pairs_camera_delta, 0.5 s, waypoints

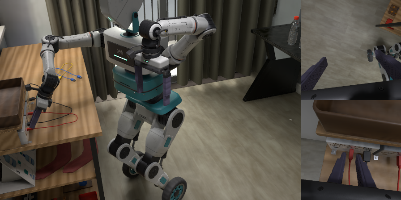R -585 118 1618, -45 82 35, -27 -50 83, 26. L 10 -17 1231, 4 85 52, -71 -34 62, 128. Base. Camera 991, -4 -85 -52

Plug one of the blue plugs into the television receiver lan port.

R: position x=+31 y=-76 z=+64 rotation rx=-0.4 ry=-14.0 rz=-9.3 grip=+3 | L: position x=+0 y=+0 z=+0
